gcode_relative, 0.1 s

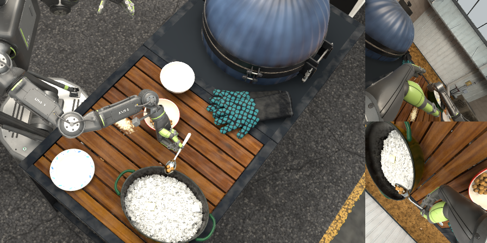R 695 -357 916, 83 -56 -8, -19 -15 -97, 0, tips 15 38 124, 24 52 125, 6 51 124, -10 43 56, -22 42 51. L 409 90 1114, 14 -99 -3, -99 -14 5, 96, tips 15 12 123, 21 -106 124, 4 -106 125, -13 -107 122, -28 -104 102. Camera 616 -983 2546, 5 41 -91, 99 6 8

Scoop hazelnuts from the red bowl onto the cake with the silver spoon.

T1 G91 G1 X4.8 Y-23.6 Z2.5 A0.0 B-0.5 C-0.7 S0.0
T1 M100 (index) 0.2 -1.3 -0.1
T2 G91 G1 X0.0 Y-0.4 Z0.1
